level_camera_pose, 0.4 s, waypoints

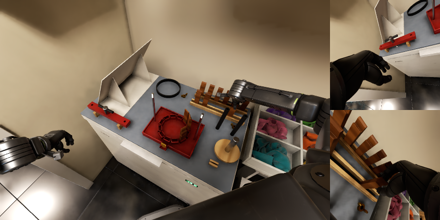R 367 596 490, 21 97 -12, 48 1 88, 27, tips 13 19 105, 20 59 105, 5 59 105, -8 34 55, -17 33 50. L -363 528 233, 0 100 0, 11 0 -99, 14, tips 12 -26 104, 20 -53 105, 6 -53 106, -9 -33 56, -18 -33 50. Base. Head -17 52. Camera 721, 0 79 61, 100 0 0
R592649373521597488548501588027t500500500i500500500m500500500r500500500l500500500 L409632308500600500511500401014t500500500i500500500m500500500r500500500l500500500 B500500500 E500500

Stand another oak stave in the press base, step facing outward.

R592654373521597488548500588027 L409632308500600500511500401015t500501501 E501500
